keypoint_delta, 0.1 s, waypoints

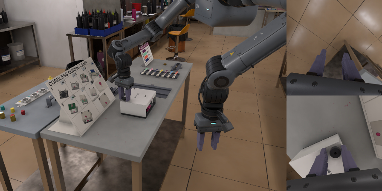R -100 592 1180, 0 100 0, -84 0 55, 35. L 223 527 680, 0 100 0, -99 0 -12, 40. Base. Camera 693, 0 44 90, 100 0 0

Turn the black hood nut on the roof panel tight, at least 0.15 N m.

R500500501507500536490500464 L500500500499500501500500500 B500500500
